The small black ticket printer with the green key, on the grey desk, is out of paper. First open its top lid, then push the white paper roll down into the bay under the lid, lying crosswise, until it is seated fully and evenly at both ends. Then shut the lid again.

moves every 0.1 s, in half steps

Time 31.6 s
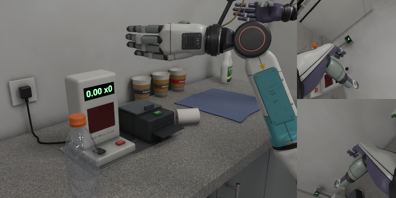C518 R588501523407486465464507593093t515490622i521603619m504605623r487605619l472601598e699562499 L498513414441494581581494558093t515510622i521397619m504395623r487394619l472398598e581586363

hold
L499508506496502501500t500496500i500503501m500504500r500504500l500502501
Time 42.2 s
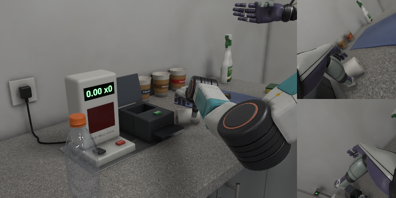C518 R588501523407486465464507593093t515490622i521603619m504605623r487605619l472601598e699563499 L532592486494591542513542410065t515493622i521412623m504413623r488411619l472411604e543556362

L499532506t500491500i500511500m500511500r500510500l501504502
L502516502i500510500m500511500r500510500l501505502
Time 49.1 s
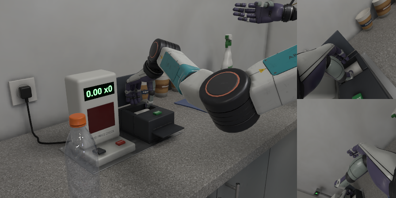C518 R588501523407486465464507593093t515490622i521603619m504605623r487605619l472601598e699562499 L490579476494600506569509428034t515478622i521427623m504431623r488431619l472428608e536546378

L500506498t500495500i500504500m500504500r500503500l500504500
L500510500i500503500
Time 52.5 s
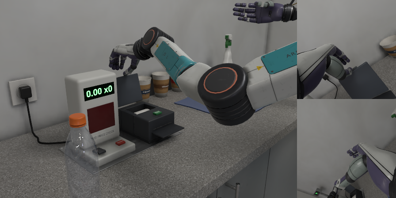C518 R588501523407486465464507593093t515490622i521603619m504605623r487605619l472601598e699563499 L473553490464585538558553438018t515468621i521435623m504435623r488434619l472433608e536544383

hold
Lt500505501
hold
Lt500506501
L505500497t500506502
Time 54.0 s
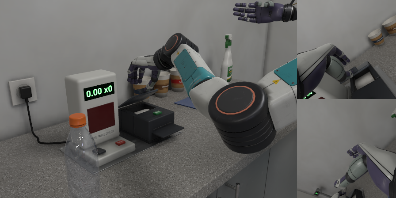C518 R588501523407485465464507593093t515490622i521603619m504605623r487605619l472601598e699563500 L490561473470590532562544435028t515478623i521435623m504435623r488434619l472433608e537548363

L521554479t501497500
L517550482t501495500
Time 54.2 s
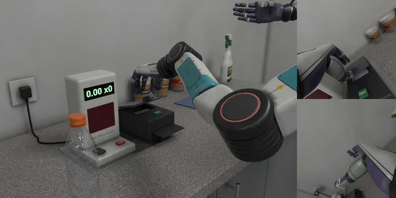C518 R588501523407485465464507593093t515490622i521603619m504605623r487605619l472601598e699563500 L493568469471590531562543435028t515478624i521435623m504435623r488434619l472433608e539551359

L512542487t500493499
L507536493t500492499
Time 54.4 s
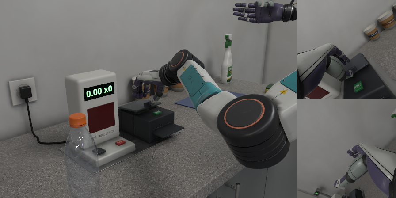C518 R588501523407486465464507593093t515490622i521603619m504605623r487605619l472601598e699563500 L494573468471590531562543435026t515476624i521435623m504435623r488434619l472433608e541553357

L505528497t500492498
L502518498t500492498
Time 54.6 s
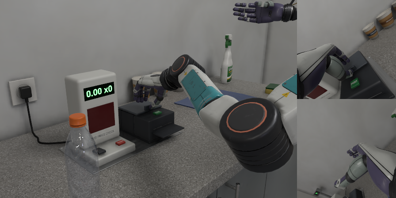C518 R588501523407485465464507593093t515490622i521603619m504605623r487605619l472601598e699563500 L495575468471590531562543435024t515474623i521435623m504435623r488434619l472433608e542554357

Lt500492498
Lt501493499
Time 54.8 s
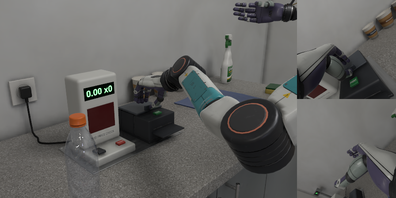C518 R588501523407485465464507593093t515490622i521603619m504605623r487605619l472601598e699563500 L495576467471590531562543435022t515472622i521435623m504435623r488434619l472433608e542554356

Lt501493499
hold
L500498498t501497499i500496500m500496500r500496500l500496500
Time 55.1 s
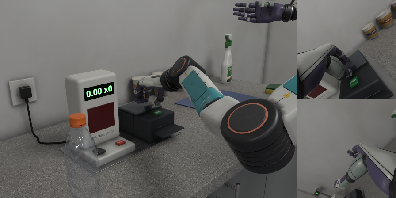C518 R588501523407485465464507593093t515490622i521603619m504605623r487605619l472601598e699563500 L495576467471590531562543435021t515472622i521435623m504435623r488434619l472433608e542554356

L507494493t501502499i500492500m500492500r500493500l501494500
L514480486t501508499i500489500m500490500r500490500l501492500
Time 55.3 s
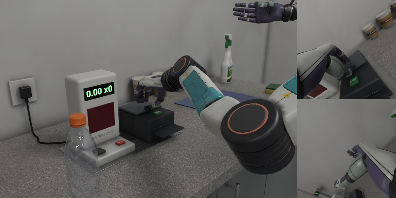C518 R588501523407485465464507593093t515490622i521603619m504605623r487605619l472601598e699563500 L495576467471591531563543435022t515470622i521433623m504433623r488432619l472431608e542554355

L521460479t500513500i500489500m500489500r500489500l500491499
L526444473t499515500i500489500m500489500r500489500l499489498
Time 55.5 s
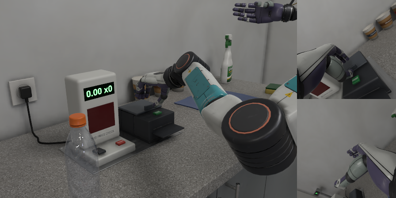C518 R588501523407485465464507593093t515490622i521603619m504605623r487605619l472601598e699563500 L498571464470590531562543435038t516477622i521425623m504425623r488424620l473424607e541553353

L528432470t499515501i500489500m500489500r500489500l499488497
L533426466502502502500t500513500i500489500m500489500r500489500l500489497e489460464
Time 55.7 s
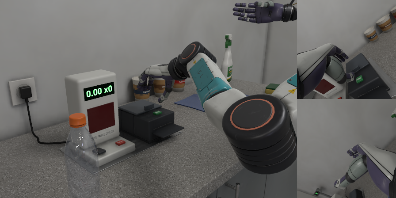C518 R588501523407485465464507593093t515490622i521603619m504605623r487605619l472601598e699563500 L501564461470590531562543435054t515486622i521418623m504418623r488417620l472417606e540550349

L538428461t500512500i500489499m500489500r500489500l500490496e490458458
L538438461502500500500t500511500i500489498m500488500r500490500l500491496e493464463
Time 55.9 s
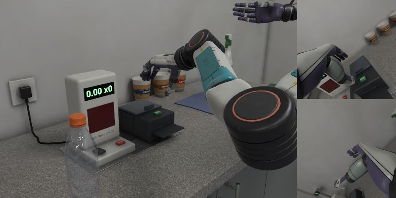C518 R588501523407485465464507593093t515490622i521603619m504605623r487605619l472601598e699562499 L505556457469590532561545435068t515494622i521411623m504411623r488410620l472410604e539545345

L533452466t500512500i500490498m500488500r500490500l500493497
L526462473500500500500t500512500i500490497m500489500r500489500l500493496
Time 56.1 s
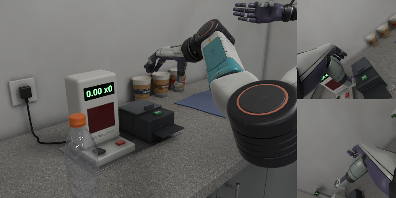C518 R588501523407485465464507593093t515490622i521603619m504605623r487605619l472601598e699563499 L509550453469589533562545435082t515501622i521404621m504403623r488404620l472405602e539541341

L519474480t500509500i500492498m500492500r500490500l499494497
L512484489
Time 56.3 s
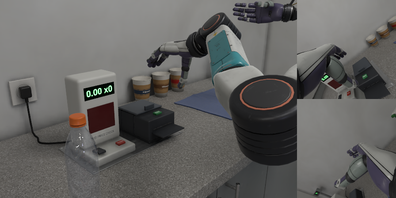C518 R588501523407485465464507593093t515490622i521603619m504605623r487605619l472601598e699563499 L511547451469589533561545435093t515508622i521398620m504397623r488397620l472401600e539539339

L505494497500500500500
Ll500499499
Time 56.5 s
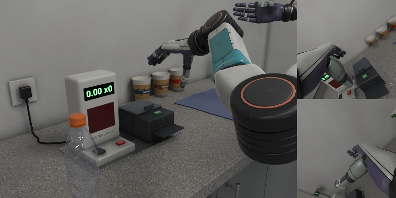C518 R588501523407486465464507593093t515490622i521603619m504605623r487605619l472601598e699563499 L511546450469589533561545435093t515510622i521397619m504396623r488394620l471399599e539539339

hold
hold
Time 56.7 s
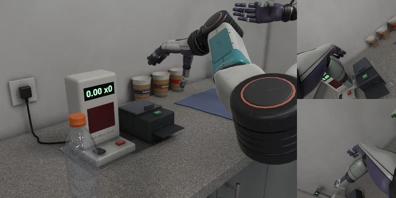C518 R588501523407486465464507593093t515490622i521603619m504605623r487605619l472601598e699563499 L511546450469589533561545435093t515510622i521396619m504396623r488394620l472399598e539539339

hold
hold
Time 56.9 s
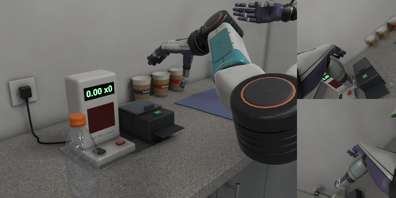C518 R588501523407486465464507593093t515490622i521603619m504605623r487605619l472601598e699563499 L511546450469589533561545435093t515510622i521396619m504396623r488394620l472398598e539539339

L500498500
hold
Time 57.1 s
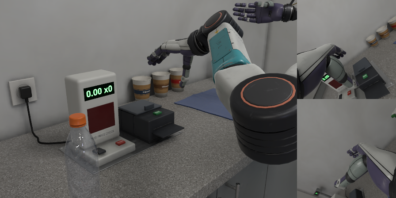C518 R588501523407486465464507593093t515490622i521603619m504605623r487605619l472601598e699563499 L511546450469589533561545435093t515510622i521396619m504396623r488394620l472398598e539539339

hold
hold
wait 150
done
